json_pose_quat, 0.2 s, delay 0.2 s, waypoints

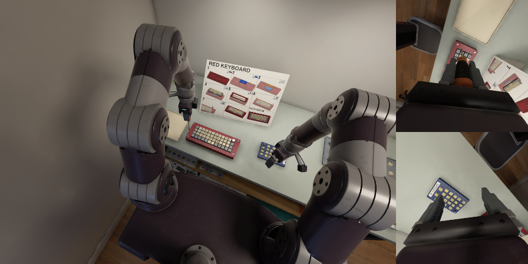R 421 -183 974, -1 0 -100, -78 63 1, 88. L 426 267 1063, 0 0 -100, 97 23 0, 30. Base. Head 24 60. Camera 5 28 1751, 45 20 -87, 41 -91 0
{"right": {"position": [0.421, -0.183, 0.974], "rotation": [0.004, 0.431, -0.902, -0.003], "gripper": 0.088}, "left": {"position": [0.426, 0.267, 1.063], "rotation": [0.001, -0.622, -0.783, 0.000], "gripper": 0.030}, "base": [0.000, 0.000, 0.000], "head": [0.420, 1.050]}

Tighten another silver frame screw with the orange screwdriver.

{"right": {"position": [0.420, -0.182, 0.974], "rotation": [0.005, 0.435, -0.900, 0.001]}, "left": {"position": [0.443, 0.267, 1.062], "rotation": [0.002, -0.247, -0.969, 0.001], "gripper": 0.000}, "base": [0.000, 0.000, 0.001], "head": [0.415, 1.051]}
